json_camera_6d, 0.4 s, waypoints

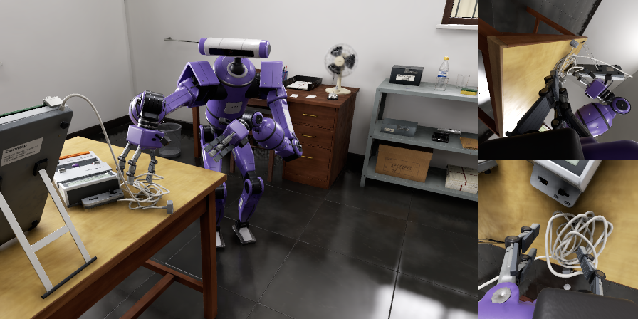R -334 57 1139, -22 97 12, 58 3 82, 84. L -103 -24 1353, -65 60 -46, 30 -36 -88, 0. Camera 1376, 1 -92 -40
{"right": {"position": [-0.334, 0.057, 1.139], "rotation": [-0.785, -0.255, 0.565, 0.578, 0.030, 0.816], "gripper": 0.084}, "left": {"position": [-0.103, -0.024, 1.353], "rotation": [0.700, 0.712, -0.051, 0.300, -0.358, -0.884], "gripper": 0.000}}

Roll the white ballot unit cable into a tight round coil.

{"right": {"position": [-0.340, 0.086, 1.143], "rotation": [-0.781, -0.255, 0.571, 0.583, 0.031, 0.812], "gripper": 0.084}, "left": {"position": [-0.103, -0.024, 1.353], "rotation": [0.700, 0.712, -0.051, 0.300, -0.358, -0.884], "gripper": 0.000}}
